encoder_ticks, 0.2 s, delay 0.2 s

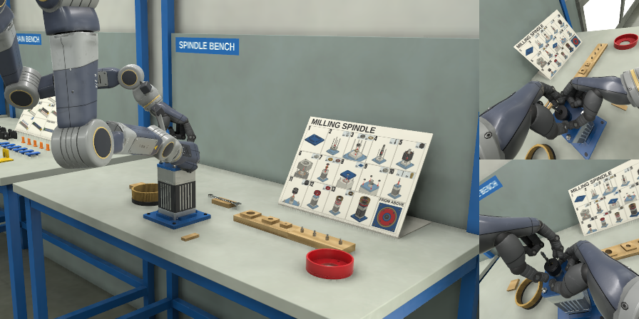R joints 83 9 -109 79 34 -11 44, 509 -3 1026, 29 82 -50, 94 -34 0, 20, tips 16 22 124, 15 71 125, 7 44 74, -10 40 66, -21 39 60. L joints 30 37 -74 83 35 -55 17, 511 1 1055, -8 -15 -99, -87 50 -1, 39, tips 15 -20 124, 23 -74 126, 6 -74 125, -10 -40 66, -21 -40 59. Torso joints 843. Base. Camera -478 -1222 1382, 70 68 -22, 70 -71 1
2991,2146,812,2950,2431,1919,2548,20,16,22,124,15,71,125,7,44,74,-10,40,66,-21,39,60,2385,2473,1204,2989,2446,1421,2243,39,15,-20,124,23,-74,126,6,-74,125,-10,-40,66,-21,-40,59,843,0,0,2048

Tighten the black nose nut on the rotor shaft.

2994,2147,808,2951,2430,1920,2550,20,16,22,124,15,71,125,7,43,74,-10,40,66,-21,39,60,2360,2424,1229,3022,2290,1378,2420,39,15,-20,124,24,-74,125,6,-74,125,-10,-41,65,-21,-40,60,843,0,0,2048
